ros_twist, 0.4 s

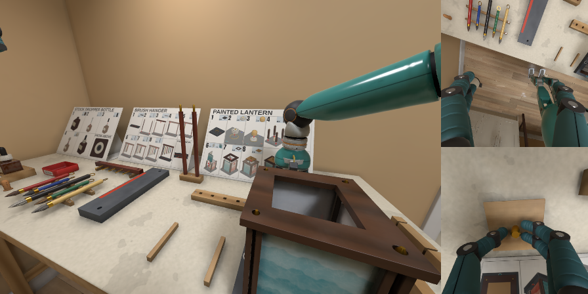R 598 -162 27, -1 -1 -100, 27 96 -1, 21, tips 0 -20 145, 12 19 147, -12 19 147. L 415 419 376, -1 0 -100, 1 -100 0, 126, tips 0 75 145, 12 -74 147, -12 -74 147. Base. Camera 201 7 291, 95 7 -29, 8 -100 0

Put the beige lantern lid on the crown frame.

right_twist: {linear: {x: 0.000, y: 0.001, z: 0.000}, angular: {x: 0.00, y: 0.00, z: 0.00}}
right_gripper: {position: 0.011}
right_thumb: {thumb_x: 0.000, thumb_y: 0.001, thumb_z: 0.004}
right_index: {index_x: 0.000, index_y: -0.006, index_z: 0.001}
right_middle: {middle_x: 0.000, middle_y: -0.008, middle_z: 0.001}
left_twist: {linear: {x: 0.000, y: 0.000, z: 0.000}, angular: {x: 0.00, y: 0.00, z: 0.00}}
left_gripper: {position: 0.126}
left_thumb: {thumb_x: 0.000, thumb_y: 0.000, thumb_z: 0.000}
left_index: {index_x: 0.000, index_y: 0.000, index_z: 0.000}
left_middle: {middle_x: 0.000, middle_y: 0.000, middle_z: 0.000}
cmd_vel: {linear: {x: 0.000, y: 0.000}, angular: {z: 0.000}}
